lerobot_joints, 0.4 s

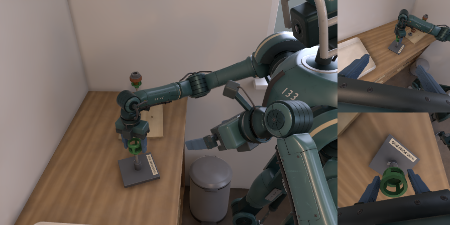R joints 60 14 -51 66 -130 103 149, 564 -124 130, 0 0 -100, -93 38 0, 64. L joints 63 69 -14 140 -77 83 19, 336 178 449, 54 -56 -63, -76 -64 -9, 110. Torso joints 447. Base. Camera 417 691 905, 2 -79 -61, -100 1 -4
{"right_j1.pos": 60.3, "right_j2.pos": 14.0, "right_j3.pos": -50.5, "right_j4.pos": 66.4, "right_j5.pos": -130.0, "right_j6.pos": 103.5, "right_j7.pos": 149.4, "right_grip.pos": 58, "left_j1.pos": 63.4, "left_j2.pos": 68.7, "left_j3.pos": -14.1, "left_j4.pos": 140.5, "left_j5.pos": -76.9, "left_j6.pos": 82.5, "left_j7.pos": 19.0, "left_grip.pos": 100, "t1.pos": 446.5, "forward.pos": 0.0, "left.pos": 0.0, "turn_left.pos": 0.0}

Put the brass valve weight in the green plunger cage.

{"right_j1.pos": 66.3, "right_j2.pos": 20.0, "right_j3.pos": -54.0, "right_j4.pos": 70.9, "right_j5.pos": -123.3, "right_j6.pos": 106.3, "right_j7.pos": 137.8, "right_grip.pos": 58, "left_j1.pos": 63.9, "left_j2.pos": 68.4, "left_j3.pos": -14.4, "left_j4.pos": 140.4, "left_j5.pos": -76.9, "left_j6.pos": 82.8, "left_j7.pos": 19.2, "left_grip.pos": 100, "t1.pos": 445.8, "forward.pos": -0.1, "left.pos": 0.0, "turn_left.pos": 0.0}
